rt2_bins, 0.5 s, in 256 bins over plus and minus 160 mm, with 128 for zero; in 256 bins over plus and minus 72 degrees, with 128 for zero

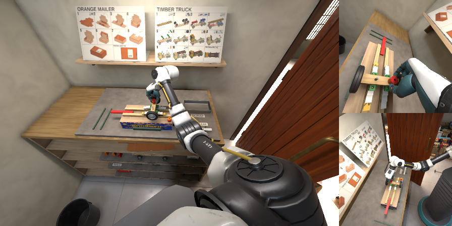R 613 -284 190, 0 0 -100, 84 55 0, 13, tips 15 27 124, 16 67 125, 7 44 66, -10 41 58, -22 40 53. Base. Head -33 46. Camera 61 -48 689, 59 -37 -72, -54 -84 0

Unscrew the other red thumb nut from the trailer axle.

0 128 127 128 128 128 22 215 128 127 128 127 130 128 128 128 131 128 127 131 128 128 131 128 128 128 128 128
